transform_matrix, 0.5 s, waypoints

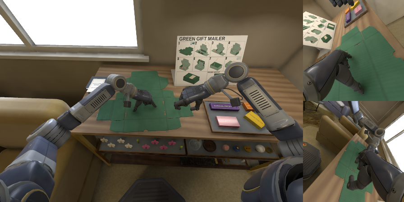R 419 -173 114, 1 13 -99, 1 99 13, 28, tips 16 17 107, 16 77 107, 6 44 74, -10 41 66, -21 39 60. L 515 9 11, 0 -1 -100, -20 98 -1, 77, tips 13 17 121, 13 -106 123, 6 -44 75, -10 -40 66, -21 -39 60. Base. Head -3 50. Camera 109 -4 557, 64 -3 -77, -5 -100 0
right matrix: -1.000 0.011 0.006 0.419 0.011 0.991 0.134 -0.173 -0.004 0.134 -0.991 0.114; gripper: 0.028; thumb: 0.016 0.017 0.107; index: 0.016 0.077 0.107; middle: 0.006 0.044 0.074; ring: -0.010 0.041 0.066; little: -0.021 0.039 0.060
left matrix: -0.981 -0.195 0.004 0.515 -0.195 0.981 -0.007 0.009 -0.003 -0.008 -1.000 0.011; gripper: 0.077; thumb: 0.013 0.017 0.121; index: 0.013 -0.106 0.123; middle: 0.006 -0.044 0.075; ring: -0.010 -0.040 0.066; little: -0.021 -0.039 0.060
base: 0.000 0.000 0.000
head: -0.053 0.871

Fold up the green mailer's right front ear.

right matrix: -1.000 0.011 0.005 0.420 0.011 0.991 0.135 -0.172 -0.004 0.135 -0.991 0.114; ring: -0.010 0.040 0.065; little: -0.022 0.039 0.059
left matrix: -0.980 -0.199 -0.006 0.513 -0.199 0.980 -0.005 0.001 0.007 -0.004 -1.000 0.003; gripper: 0.060; thumb: 0.017 0.004 0.126; index: 0.016 -0.106 0.123; little: -0.022 -0.040 0.060
head: -0.049 0.871
